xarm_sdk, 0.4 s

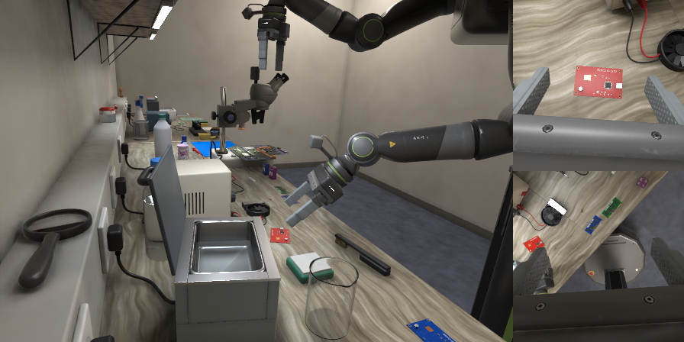R 597 69 1148, 0 0 -100, 0 -100 0, 110. L 423 321 829, 64 26 -72, 37 -93 0, 102. Camera 223 974 1124, 39 -87 -29, -91 -42 4
right.set_servo_cartesian([596.7, 69.2, 1147.8, 179.9, 0.2, -0.1])
right.set_gripper_position(850)
left.set_servo_cartesian([422.9, 320.7, 829.0, -179.7, -44.0, 21.4])
left.set_gripper_position(788)

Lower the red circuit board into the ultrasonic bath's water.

right.set_servo_cartesian([595.6, 69.2, 1148.2, 180.0, 0.1, -0.1])
left.set_servo_cartesian([425.6, 318.1, 824.0, -179.7, -43.7, 21.6])
